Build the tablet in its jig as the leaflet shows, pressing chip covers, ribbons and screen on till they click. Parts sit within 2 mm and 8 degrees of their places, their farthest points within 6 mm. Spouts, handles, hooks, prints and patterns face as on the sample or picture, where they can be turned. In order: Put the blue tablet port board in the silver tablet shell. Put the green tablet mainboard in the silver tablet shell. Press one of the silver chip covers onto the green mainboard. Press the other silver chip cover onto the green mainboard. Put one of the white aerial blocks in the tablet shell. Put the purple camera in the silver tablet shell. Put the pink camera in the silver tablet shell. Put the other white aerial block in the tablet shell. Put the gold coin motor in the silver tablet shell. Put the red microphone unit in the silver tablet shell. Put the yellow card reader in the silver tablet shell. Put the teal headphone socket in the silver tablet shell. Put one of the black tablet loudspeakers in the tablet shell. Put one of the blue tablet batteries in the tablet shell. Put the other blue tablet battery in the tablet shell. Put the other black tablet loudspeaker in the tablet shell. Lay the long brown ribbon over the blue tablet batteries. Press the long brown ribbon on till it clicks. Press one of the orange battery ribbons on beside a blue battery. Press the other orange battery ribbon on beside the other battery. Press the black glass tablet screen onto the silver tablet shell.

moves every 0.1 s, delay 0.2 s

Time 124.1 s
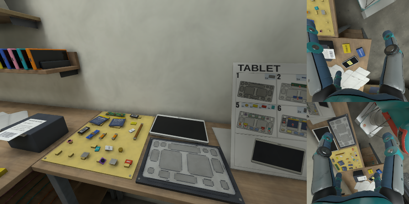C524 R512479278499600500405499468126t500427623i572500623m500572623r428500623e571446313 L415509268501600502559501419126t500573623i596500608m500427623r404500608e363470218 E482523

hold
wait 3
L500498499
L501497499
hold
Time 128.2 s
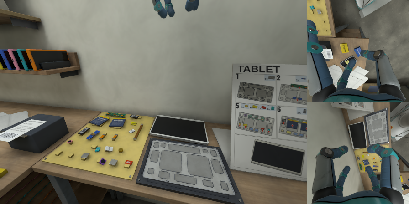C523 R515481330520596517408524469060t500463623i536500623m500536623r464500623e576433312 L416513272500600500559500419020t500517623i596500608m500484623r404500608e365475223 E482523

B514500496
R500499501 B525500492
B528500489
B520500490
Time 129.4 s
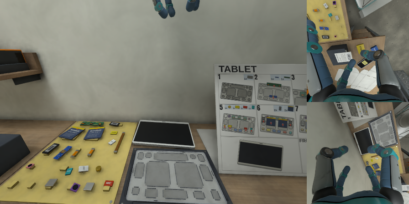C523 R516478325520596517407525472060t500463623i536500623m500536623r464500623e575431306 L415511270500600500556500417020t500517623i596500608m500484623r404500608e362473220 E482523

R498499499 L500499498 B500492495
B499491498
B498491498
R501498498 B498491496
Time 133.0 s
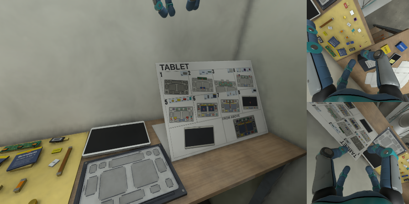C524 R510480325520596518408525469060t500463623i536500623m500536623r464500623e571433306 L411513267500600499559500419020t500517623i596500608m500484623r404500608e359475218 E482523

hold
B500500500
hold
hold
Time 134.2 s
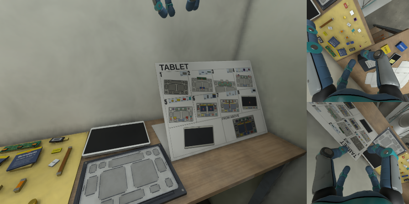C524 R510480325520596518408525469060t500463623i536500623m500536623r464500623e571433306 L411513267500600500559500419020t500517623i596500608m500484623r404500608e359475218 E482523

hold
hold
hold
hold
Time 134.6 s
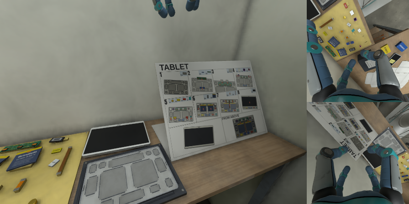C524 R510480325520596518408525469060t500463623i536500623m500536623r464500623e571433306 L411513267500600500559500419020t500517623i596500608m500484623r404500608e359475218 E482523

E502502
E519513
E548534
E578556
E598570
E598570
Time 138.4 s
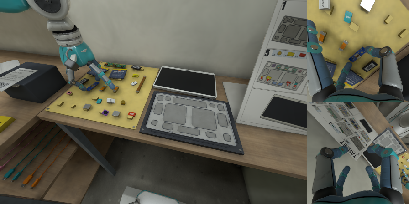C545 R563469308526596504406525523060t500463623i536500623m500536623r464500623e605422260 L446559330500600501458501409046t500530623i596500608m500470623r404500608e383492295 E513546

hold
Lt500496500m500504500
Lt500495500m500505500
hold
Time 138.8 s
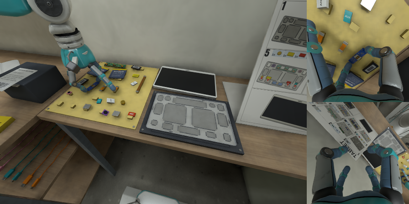C545 R563469308526596504406525523060t500463623i536500623m500536623r464500623e605422260 L446560330500600501458501409046t500530623i596500608m500470623r404500608e384493295 E513546

Lt500499499m500502499
Lt500496499i498500502m500506498r502500502
Li497500503m500506498r503500503
Li496500503r504500503
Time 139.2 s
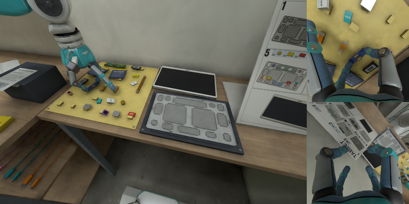C545 R563469308526596504406525523060t500463623i536500623m500536623r464500623e605422260 L446560330500600501458501409040t500526623i596500608m500473623r404500608e383493295 E513546

Li495500504r505500504
Li495500504r505500504
L500498499
L500492499500501500500i496500503r504500503
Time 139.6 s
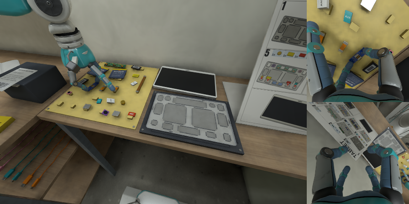C545 R563469308526596504406525523060t500463623i536500623m500536623r464500623e605422260 L446560330500600501458501409036t500525623i592500612m500475622r408500612e383492295 E513546

L503485498500503500500
L514485491500508500500
L526489484500514500500
L532493481500517500500
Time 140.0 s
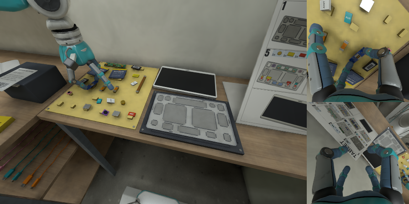C545 R563469308526596504406525523060t500463623i536500623m500536623r464500623e605422260 L446557330500600500457501410036t500525623i588500615m500475622r412500615e383491295 E513546

L533496481500517500500e521503512
L533498480500517500500
L533498480500517500500
L532499479500517500500
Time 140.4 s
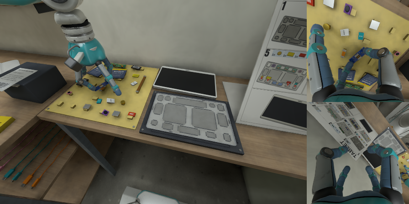C545 R563469308526596504406525523060t500463623i536500623m500536623r464500623e605422260 L459554322500600500437500423036t500525623i587500615m500475622r413500615e391492300 E513546

L532499480500517500500
L533499480500517500500
L533498480500517500500
L533498480500517500500
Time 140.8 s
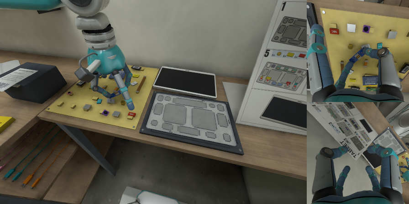C545 R563470308526596504406525523060t500463623i536500623m500536623r464500623e605422260 L474555313500600500419500442036t500525623i587500615m500475622r413500615e402495304 E513546

L533499480500517500500
L533499480500517499500
L533499480500517499500
L532499480500517500500
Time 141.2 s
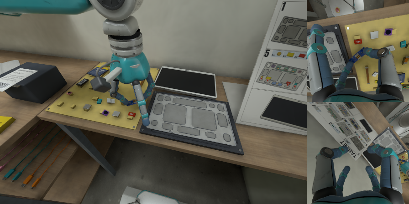C545 R563470308526596504406525523060t500463623i536500623m500536623r464500623e605422260 L488555305500600500406500465036t500525623i587500615m500475622r413500615e416498308 E513546

L533498480500517500500
L533498480500517500500
L533500480500517500500
L533501480500517499500
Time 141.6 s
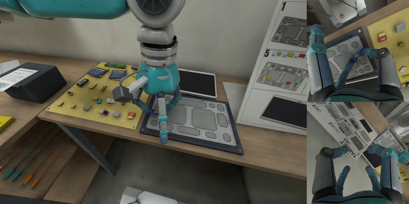C545 R563470308526596504406525523060t500463623i536500623m500536623r464500623e605422260 L503555297500600500400500491036t500525623i587500615m500475622r413500615e432499308 E513546

L530503481500516500500
L522507486501512500500
L513511491500508500500
L505507496500504500500
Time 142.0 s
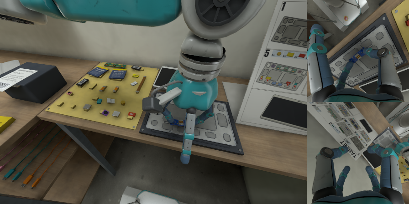C545 R563470308526596504406525523060t500463623i536500623m500536623r464500623e605422260 L517556288500600500401500516036t500525623i587500615m500475622r413500615e447499306 E513546

L501501499
hold
hold
L500500501
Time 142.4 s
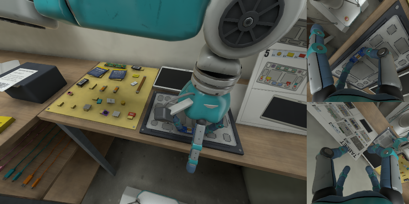C545 R563470308526596504406525523060t500463623i536500623m500536623r464500623e605422260 L521559286500600500403499524036t500525623i587500615m500475622r413500615e451500304 E513546

L500501502
L500502501
L500502500
hold
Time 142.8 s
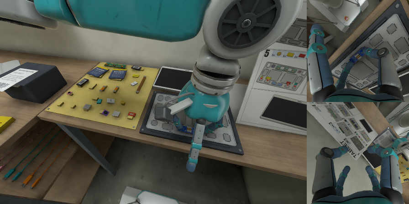C545 R563470308526596504406525523060t500463623i536500623m500536623r464500623e605422260 L521559287500600500403500524036t500525623i587500615m500475622r413500615e451500304 E513546

hold
hold
Lt500498499m500503499
Lt500501500i504500497m500500501r496500497
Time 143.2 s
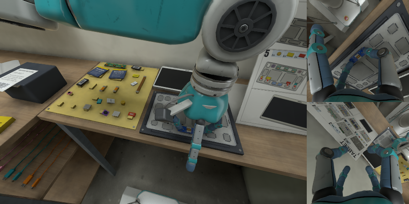C545 R563470308526596504406525523060t500463623i536500623m500536623r464500623e605422260 L521560287500600500403500524036t500525623i587500615m500475622r413500615e451500304 E513546

Lt500503500i508500494m500497501r492500494
Lt500504501i508500493m500496501r492500493
Lt500504501i506500495m500495501r494500495
Lt500503500
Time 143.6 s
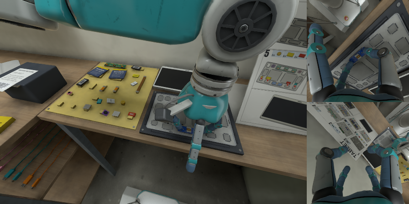C545 R563470308526596504406525523060t500463623i536500623m500536623r464500623e605422260 L521560287500600500403500524037t500525623i590500613m500475623r410500613e451500304 E513546

Lm500495501
Lm500494501
hold
Lm500493501
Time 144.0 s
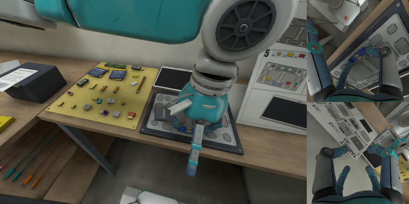C545 R563470308526596504406525523060t500463623i536500623m500536623r464500623e605422260 L521560287500600500403500524042t500529623i596500608m500474623r404500608e451500304 E513546

Lm500496500
Lm500501500
hold
L499494500501499500500
L497486503501497499500
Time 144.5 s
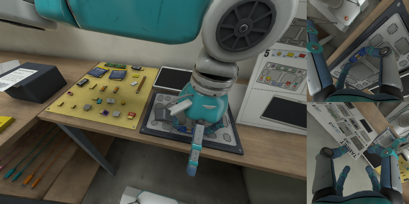C545 R563470308526596504406525523060t500463623i536500623m500536623r464500623e605422260 L521560287500600500403500524048t500529623i596500608m500468623r404500608e451500304 E513546

L490484511500493499500t500492500m500508500
L482488521500488499500t500489500m500512500
L476493527500484499500t500489500m500513500
L474496530501483499500t500488500m500513499
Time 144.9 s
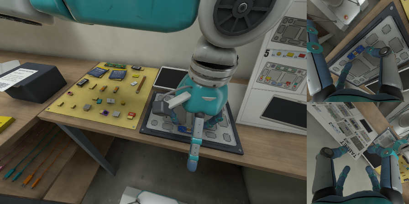C545 R563470308526596505406525523060t500463623i536500623m500536623r464500623e605422260 L519556289501600501402500518043t500528623i596500608m500471623r404500608e448499306 E513546

L474498531501483499500t500498499m500504498e470496506
L475498531500483499500t500494498i497500502m500509496r503500502e471495505
L475499530500483499500t500497500i500500501m500503500r500500501
L474499530500483499500t500495499i499500501m500506498r501500501
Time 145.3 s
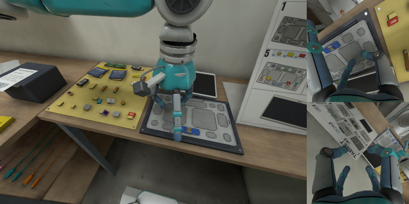C545 R563470308526596504406525523060t500463623i536500623m500536623r464500623e605422260 L508554302502600502400502493016t500515623i596500608m500485623r404500608e435497309 E513546

L474498530500483499500t500493497i498500502m500509496r502500502
L475498530500483499500t500501501i501500499m500499501r499500499
L475499530500483499500t500499499i500500501m500502499r500500501
L474499530501483498500t500502503i502500498m500496504r498500498
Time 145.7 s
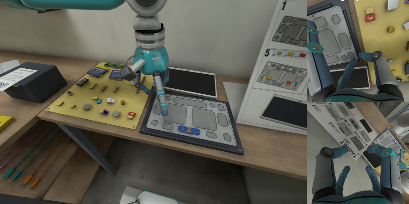C545 R563469308526596504406525523060t500463623i536500623m500536623r464500623e605422260 L497554316503600502405504468006t500510621i595500610m500491620r405500610e423496309 E513546

L474499530500483498500t500499500i501500500m500501500r499500500
L475499529500483499500t500495498i498500502m500507497r502500502
L475498530500483499500t500499500i501500499m500501500r499500499
L474498530500483499500t500502501m500497502
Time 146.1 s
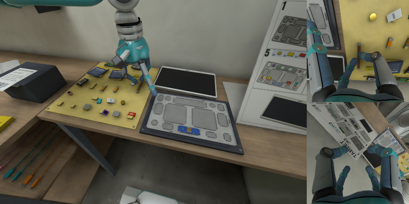C545 R563469308526596504406525523060t500463623i536500623m500536623r464500623e605422260 L486554330505600503417506444007t500510623i595500610m500490622r405500610e414495308 E513546

L474499530500483498500i501500499
L475499529500483498500t500502501i502500498r498500498
L475498530500483498500
L475498530500483499500
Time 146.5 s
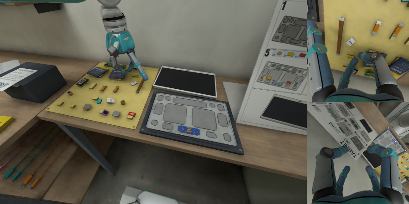C545 R563469308526596504406525523060t500463623i536500623m500536623r464500623e605422260 L474554343506600504435507424006t500510622i594500610m500491622r406500610e408494307 E513546

L475499530499483499500
L475501530499483498500
L478503526500486498500
L483505519500489499500
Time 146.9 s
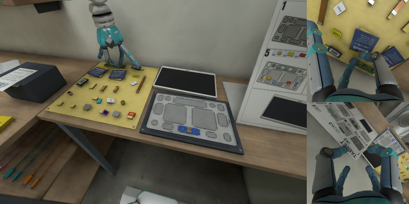C545 R563469308526596504406525523060t500463623i536500623m500536623r464500623e605422260 L463554357507600505457508410008t500511623i595500610m500489623r406500610e405493307 E513546

L490504510500492500500
L497502503
hold
L500499499
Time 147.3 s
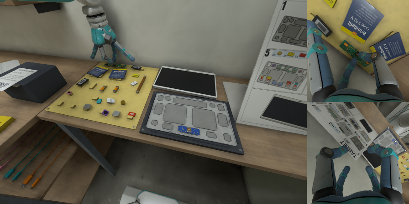C545 R563469308526596504406525523060t500463623i536500623m500536623r464500623e605422260 L456556366508599506474508404008t500511623i595500610m500489623r406500610e406493307 E513546

hold
L500500499
L501504499
L501506499
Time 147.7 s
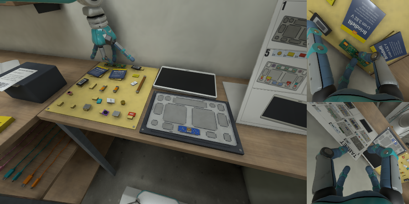C545 R563469308526596504406525523060t500463623i536500623m500536623r464500623e605422260 L456557366508600506474508404008t500511623i595500610m500489623r406500610e407494307 E513546

L500504499e501499501
L500502500
L500499500500500499500
hold
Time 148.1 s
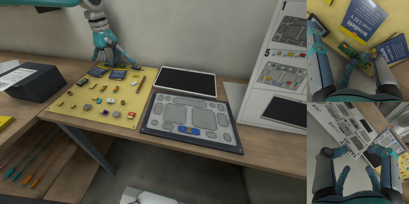C545 R563469308526596504406525523060t500463623i536500623m500536623r464500623e605422260 L456559366508600506474508404008t500511623i595500610m500489623r406500610e407494307 E513546

hold
Lt500495500m500505500r498500498
hold
Lt500495500m500505500
